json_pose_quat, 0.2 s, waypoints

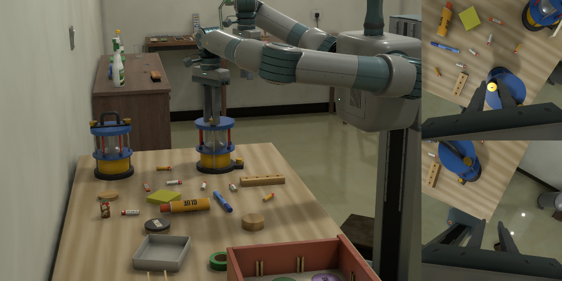R 383 -300 267, 0 0 -100, 16 -99 0, 35. L 590 -57 184, 0 0 -100, 44 -90 0, 32. Base. Camera 1108 1728 688, -26 -92 -30, -96 28 -3
{"right": {"position": [0.383, -0.300, 0.267], "rotation": [0.001, -0.997, -0.082, 0.000], "gripper": 0.035}, "left": {"position": [0.590, -0.057, 0.184], "rotation": [0.001, 0.975, 0.224, -0.001], "gripper": 0.032}, "base": [0.000, 0.000, 0.000]}

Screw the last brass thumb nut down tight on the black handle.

{"left": {"position": [0.587, -0.053, 0.184], "rotation": [0.000, 0.858, 0.514, -0.001], "gripper": 0.040}}
